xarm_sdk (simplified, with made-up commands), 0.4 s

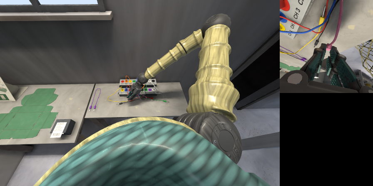R 555 -194 119, 5 55 -84, -100 6 -2, 13. Base. Head -30 54. Camera 113 -37 835, 50 -29 -81, -51 -86 0
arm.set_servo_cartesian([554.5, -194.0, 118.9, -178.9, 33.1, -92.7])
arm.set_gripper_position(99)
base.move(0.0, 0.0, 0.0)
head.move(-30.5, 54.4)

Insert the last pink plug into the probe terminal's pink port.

arm.set_servo_cartesian([522.3, -267.6, 141.6, -179.6, 18.3, -82.6])
arm.set_gripper_position(0)
head.move(-30.3, 54.3)
